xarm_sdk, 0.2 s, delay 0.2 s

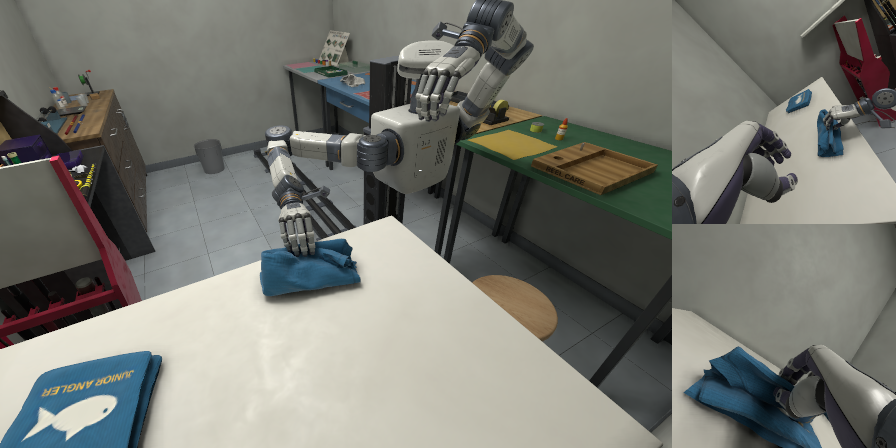R 303 -599 861, 71 -24 -66, 62 -21 75, 1, tips 17 42 123, 22 59 126, 4 58 126, -13 52 123, -28 52 109. L 370 -306 1143, 5 -25 -97, -13 96 -25, 22, tips 15 -28 124, 21 -66 125, 4 -65 125, -13 -67 121, -28 -68 109. Base. Camera 853 -847 1362, -70 42 -58, 54 84 -5
right.set_servo_cartesian([303.1, -599.3, 860.6, 131.2, -0.3, 71.5])
right.set_gripper_position(10)
right.move_thumb(17.1, 42.4, 122.5)
right.move_index(22.0, 59.4, 126.3)
right.move_middle(4.3, 57.7, 126.2)
right.move_ring(-13.0, 52.1, 122.6)
right.move_little(-28.0, 51.7, 109.3)
left.set_servo_cartesian([370.0, -306.2, 1143.3, -165.4, 0.8, -172.2])
left.set_gripper_position(198)
left.move_thumb(15.1, -28.1, 124.3)
left.move_index(21.2, -65.5, 125.2)
left.move_middle(4.4, -65.5, 125.0)
left.move_ring(-12.7, -66.5, 121.3)
left.move_little(-27.6, -68.0, 109.4)
base.move(0.0, 0.0, 0.0)

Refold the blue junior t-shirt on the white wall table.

right.set_servo_cartesian([299.3, -598.7, 856.5, 131.3, 0.0, 76.2])
right.set_gripper_position(0)
right.move_thumb(17.7, 61.3, 114.4)
right.move_index(20.3, 42.1, 119.1)
right.move_middle(4.7, 49.0, 121.7)
right.move_ring(-12.3, 51.2, 121.4)
right.move_little(-27.9, 52.1, 109.3)
left.set_servo_cartesian([369.8, -306.4, 1143.4, -165.4, 0.8, -172.2])
left.set_gripper_position(203)
left.move_thumb(15.2, -27.5, 124.5)
left.move_index(21.2, -66.1, 125.6)
left.move_ring(-12.6, -66.6, 121.3)
left.move_little(-27.5, -67.5, 109.4)
base.move(0.1, 0.0, 0.0)
